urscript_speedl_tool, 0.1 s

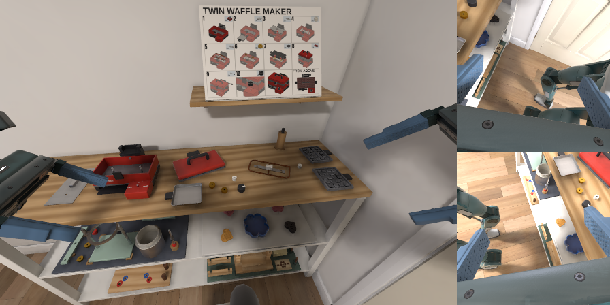R 233 164 179, -73 66 20, 3 -26 96, 110. L -241 238 188, 79 59 15, 25 -11 -96, 110. Base. Head 4 36. Camera 521, 0 58 81, 100 0 0

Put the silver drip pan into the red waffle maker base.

speedl(in_tool([0.000, 0.000, 0.000, 0.00, 0.00, 0.00]), a=5) # right
rq_move(0) # right
speedl(in_tool([0.000, 0.000, 0.000, 0.00, 0.00, 0.00]), a=5) # left
rq_move(0) # left
set_base([0.064, 0.082, 0.08])
set_head([0.00, 0.00])
